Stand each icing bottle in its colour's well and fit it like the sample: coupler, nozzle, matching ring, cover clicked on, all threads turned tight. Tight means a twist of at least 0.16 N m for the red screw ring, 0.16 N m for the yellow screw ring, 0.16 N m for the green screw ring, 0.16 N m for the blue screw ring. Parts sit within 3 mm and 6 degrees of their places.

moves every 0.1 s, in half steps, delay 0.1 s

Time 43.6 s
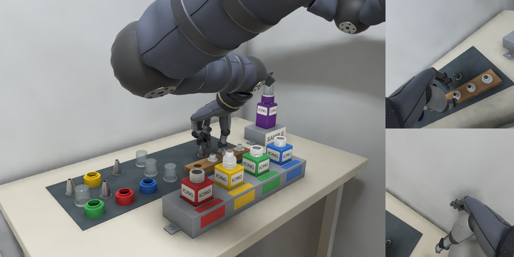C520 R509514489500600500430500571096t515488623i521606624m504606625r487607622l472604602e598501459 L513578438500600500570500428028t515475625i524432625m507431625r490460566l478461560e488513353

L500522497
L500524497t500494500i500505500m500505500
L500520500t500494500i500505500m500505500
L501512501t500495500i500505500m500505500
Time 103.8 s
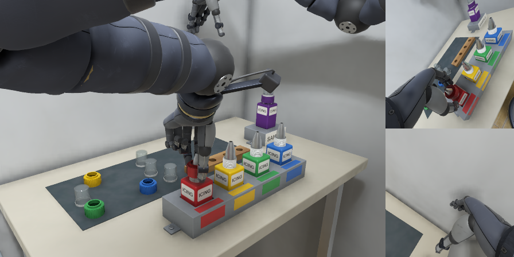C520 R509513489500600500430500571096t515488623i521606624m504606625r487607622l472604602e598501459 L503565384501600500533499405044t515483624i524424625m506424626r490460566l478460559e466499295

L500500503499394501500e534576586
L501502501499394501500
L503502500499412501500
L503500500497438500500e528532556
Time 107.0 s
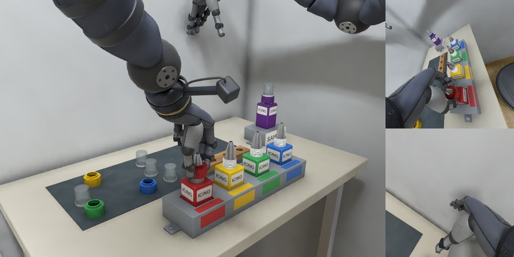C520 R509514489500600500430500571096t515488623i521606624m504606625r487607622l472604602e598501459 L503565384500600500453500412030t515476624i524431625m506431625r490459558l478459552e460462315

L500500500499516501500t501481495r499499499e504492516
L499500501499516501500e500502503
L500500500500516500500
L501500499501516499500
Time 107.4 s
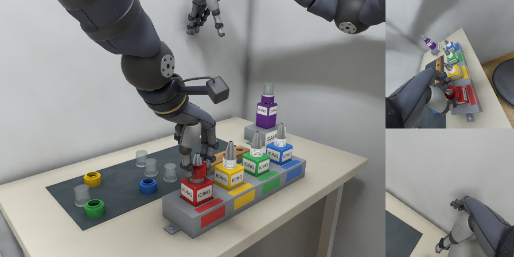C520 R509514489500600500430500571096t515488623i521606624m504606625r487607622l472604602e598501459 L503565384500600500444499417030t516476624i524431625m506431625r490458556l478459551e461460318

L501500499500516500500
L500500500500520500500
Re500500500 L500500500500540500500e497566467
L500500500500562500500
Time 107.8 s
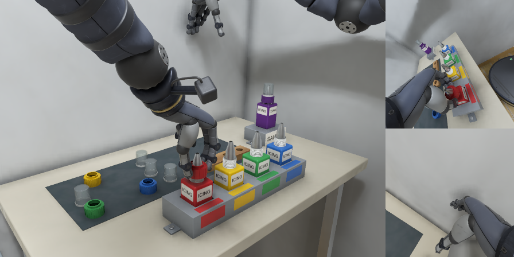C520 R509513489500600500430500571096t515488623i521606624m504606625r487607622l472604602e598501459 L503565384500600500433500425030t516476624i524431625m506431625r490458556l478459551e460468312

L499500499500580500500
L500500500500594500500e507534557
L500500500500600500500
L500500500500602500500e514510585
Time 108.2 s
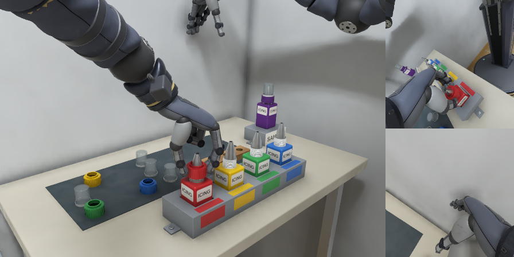C520 R509513489500600500430500571096t515488623i521606624m504606625r487607622l472604602e598501459 L503565384500600500404500473030t516476624i524431625m506431625r490458556l478459551e460479315

L500500500500602500500
L500500500500602500500e524498590
L500500500499602501500
L500500500500598503500e530490579
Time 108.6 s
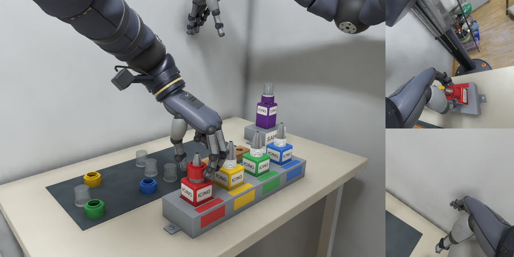C520 R509514489500600500430500571096t515488623i521606624m504606625r487607622l472604602e598501459 L503565384501600500412501547030t516476624i524431625m506431625r490458556l478459551e464481333

L500500500500566503500
L499500499499528501500
L499500499500506500500
hold
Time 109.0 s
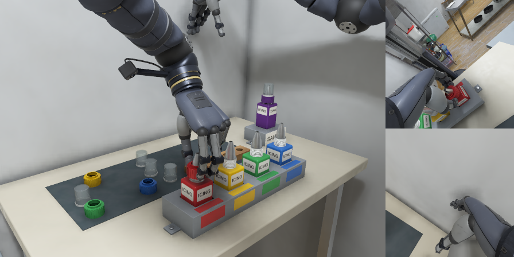C520 R509514489500600500430500571096t515488623i521606624m504606625r487607622l472604602e598501459 L503565384500600500445500583030t516476624i524431625m506431625r490458556l478459551e469480344

Lt500484496i499508498m500507498r500499500
L500500500500498500500t500493499i500503499m500503499
L500500500500496500500t500501500i500499500m500499500r500501500
L500500500500494500500t500502500i500498500m500498500r500501500
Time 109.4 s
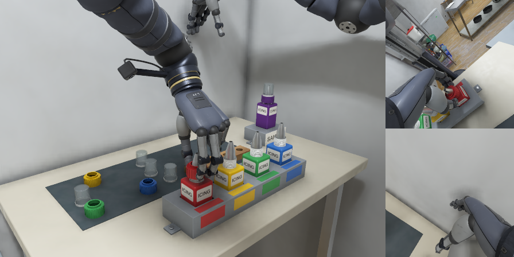C520 R509513489500600500430500571096t515488623i521606624m504606625r487607622l472604602e598501459 L503565384500600500444500583031t516476624i524430625m506431625r490457556l478459551e469480344

L499500499500490500500t500503500i500497500m500497500
L499500499500458500500t500504500i500496500m500496500
L500500500500420500500t500505500i500495500m500494500r500500503l500500502e476504443
L500500497500400500500i499497500m500496500r500501503l500501503
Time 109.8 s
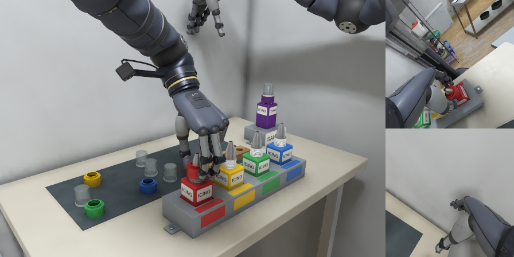C520 R509514489500600500430500571096t515488623i521606624m504606625r487607622l472604602e598501459 L503565384500600500432500573037t516479624i524427625m506427626r490458556l478459551e467481341

L500498497500394500500t499502500r500501507l501502506e473498413
L500500497500392500500
L501500499501394501500l500500503e482490405
L501500499503396500500r500500502l500500502e487480413
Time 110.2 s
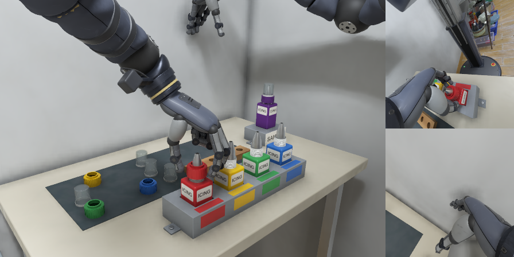C520 R509513489500600500430500571096t515488623i521606624m504606625r487607622l472604602e598501459 L503566384500600499400500505044t515483624i523424625m507424626r490460562l479460556e462481323

L500498500503398500500r500500502l500500502
L500498500501414499500r500500502l501501502
L503498500501432499500r500500502e498472474
Re501502499 L503500500500446500500e499480487
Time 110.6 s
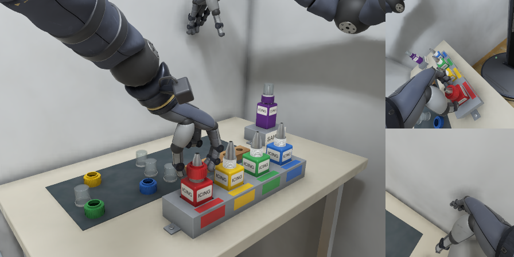C520 R509513489500600500430500571096t515488623i521606624m504606625r487607622l472604602e598501459 L503566384500600500423500437044t515483624i523424625m507424626r490460565l478461559e460475308

L503500500500458500500e501498483
L503500500500462500500e502528468
L501500499500456500500e507558449
L500500500500446500500
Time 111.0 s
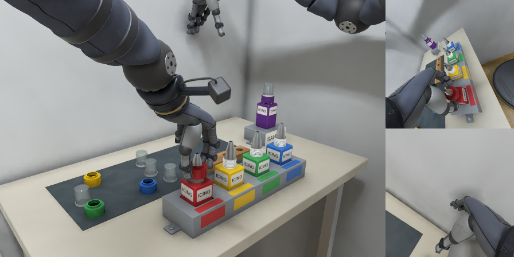C520 R509513489500600500430500571096t515488623i521606624m504606625r487607622l472604602e598501459 L503566384500600500449500414044t515483624i523424625m507424626r490460566l479461560e460475304

L497500500500434500500
L499500501500424500500
L500500503501412501500
L500498503501402501500e520570525
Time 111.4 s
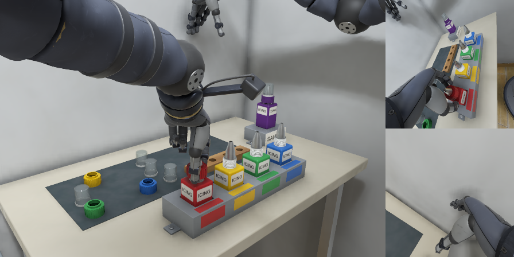C520 R509513489500600500430500571096t515488623i521606624m504606625r487607622l472604602e597501459 L503566384501600499494499400044t515483624i523424625m507424626r490460566l479461560e463490294

L500498503501394501500
L501500504501392501500
L503502503499394501500e530572590
L501502501499396501500e534560597
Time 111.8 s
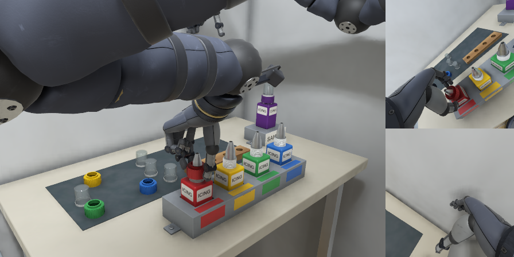C520 R509513489500600500430500571096t515488623i521606624m504606625r487607622l472604602e597501459 L503565384501600501566500424044t515483624i523424625m507424626r490460566l479461560e468507302

L501500501499410501500
L504500502497426500500e527528570
L503502500497442500500e497470582
L500500500499468501500e485456560
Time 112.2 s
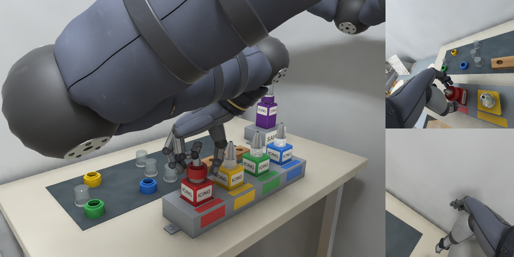C520 R509513489500600500430500571096t515488623i521606624m504606625r487607622l472604602e597501459 L503565384501600501598499483044t515483624i523424625m507424626r490460566l479461560e475517319

hold
L500500500497498500500
hold
hold
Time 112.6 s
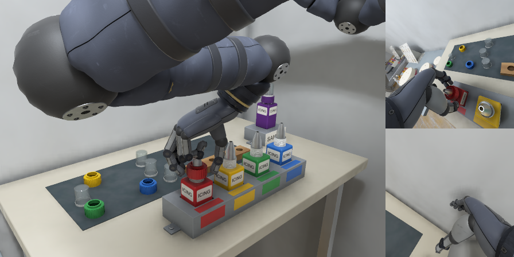C520 R509514489500600500430500571096t515488623i521606624m504606625r487607622l472604602e597501459 L503565384500600500600500498044t515483624i523424625m507424626r490460566l479461560e473512327

L500500500500504500500t500495500i500505500m500506500
hold
Lt500495500i500505500m500506500
L500500500500502500500t500496500i500505500m500506500
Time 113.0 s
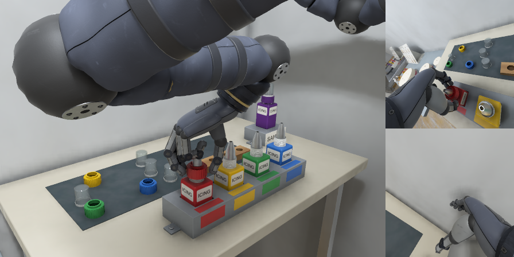C520 R509513489500600500430500571096t515488623i521606624m504606625r487607622l472604602e597501459 L503565384500600500600500496037t515480624i523427625m506428626r490460566l479461560e473511327

L501500499500506500500t500496500i500505500m500500499
L501500499500514500500t500501500i500505500
L500500500500548500500t500496499i500501499m500504498e477466475
L501500499500582500500t500490498i500504499m500508499r500500498l500499498
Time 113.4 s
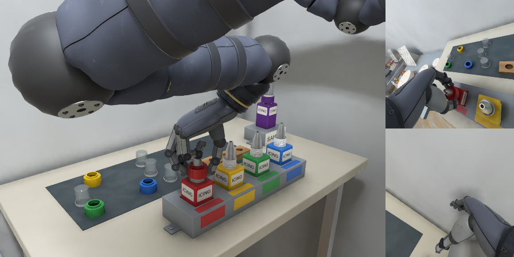C520 R509513489500600500430500571096t515488623i521606624m504606625r487607622l472604602e597501459 L503565384500600500600500491033t515478625i524431626m506429625r490460566l479461560e472511326

L500500497500598500500t500488498r500500497l501500497e460434431
L500500497500602497500t500488498i499505499m500507499
L500500497500602497500t499486497i499506499m499507498r500500497l501500497e473430418
L500500497500602500500t499484496i499507498m499508497r500500497
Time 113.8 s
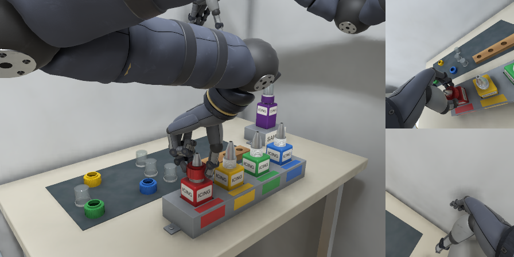C520 R509513489500600500430500571096t515488623i521606624m504606625r487607622l472604602e598501459 L503566385500600500572500430031t516477624i524432625m507431626r490460563l479461557e464498313

L500502497500602500500t499483495i499508498m499509497l500500498e485428446
L500502497500602497500t499482495m500510497r500500497l500500498
L500502497500596497500l500500498e490414512
L499502499500590497500r500499497l500499498
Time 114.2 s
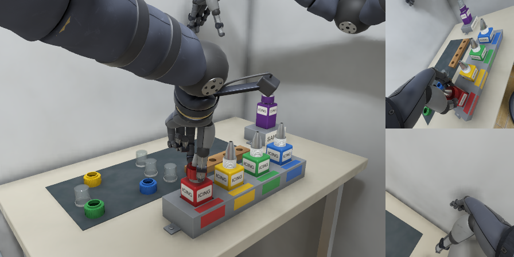C520 R509513489500600500430500571096t515488623i521606624m504606625r487607622l472604602e598501459 L504566384499600499503499400030t516476624i523432625m506431625r490460560l479461555e461482302

L497500500501566499500
L496498501500536500500e505444553
L497500500500520500500r500499498l500499499
L499500499500516500500
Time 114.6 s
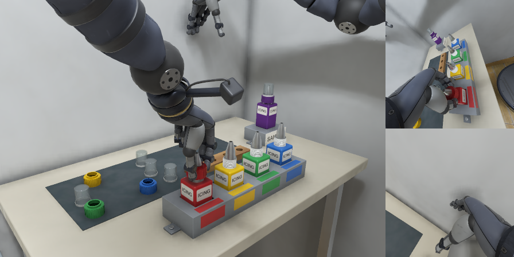C520 R509514489500600500430500571096t515488623i521606624m504606625r487607622l472604602e597501459 L503566384500600500456500410030t516476624i523432625m506431625r490459558l479460553e460464313

L499500499497516500500t499486497i500506499m500509497l500499499e507476534
L497502500499516501500r499499499l500499499e504492516
L500502500500516500500t499485496i499507498e499502499
L500500500500516500500t499482495i499508498m500510496
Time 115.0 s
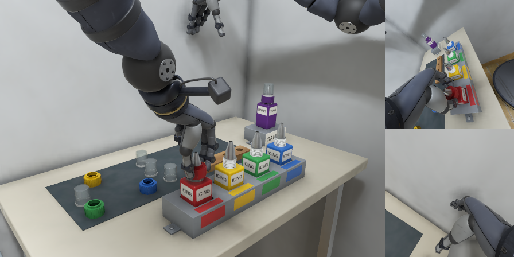C520 R509514489500600500430500571096t515488623i521606624m504606625r487607622l472604602e597501459 L503566384500600500445500416030t516476624i524432625m506431625r490458556l478459551e461460318

L500500500500514500500r500499500
L499500499500514500500i499507498
L500500500500520500500
Re500500500 L500502500500540500500e497568467
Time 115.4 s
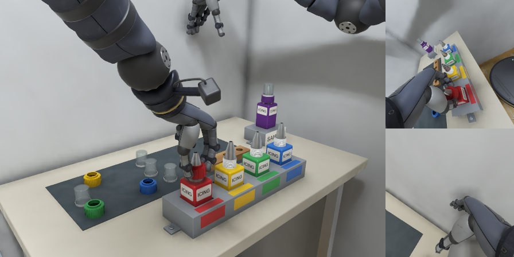C520 R509513489500600500430500571096t515488623i521606624m504606625r487607622l472604602e598501459 L503566384500600500437500423030t515476624i524432625m507431625r490457556l478458551e460465313

L499502499500562500500
L499500499500580500500
L499502501500594500500e507534557
L500500503500600500500
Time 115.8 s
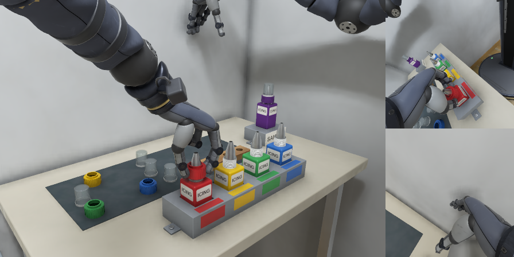C520 R509513489500600500430500571096t515488623i521606624m504606625r487607622l472604602e598501459 L503566384500600500410500456030t515476624i524432625m507431625r490457556l478458551e460478311

L500500503500602500500e514510585
L500502503500602500500
L499500501499602501500e525502591
L500502500500602503500
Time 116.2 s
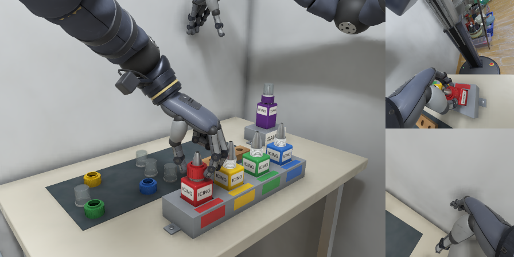C520 R509514489500600500430500571096t515488623i521606624m504606625r487607622l472604602e597501459 L503566384501600500404501529030t515476624i524432625m507431625r490457556l478458551e463482328

L500502503500600503500e530490579
L500500503500568503500
L499500501500528503500
hold
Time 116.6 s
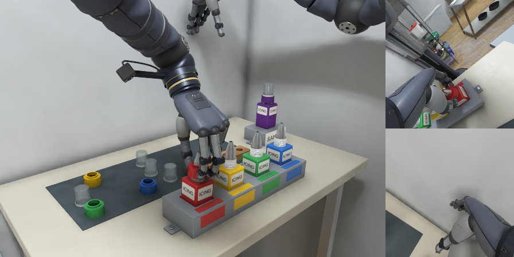C520 R509514489500600500430500571096t515488623i521606624m504606625r487607622l472604602e597501459 L503566385501600500442500582030t515476624i524432625m507431625r490457556l478458551e468481343

L499500499500502500500
hold
hold
L501500501500498500500t500485496i499506499m500509497
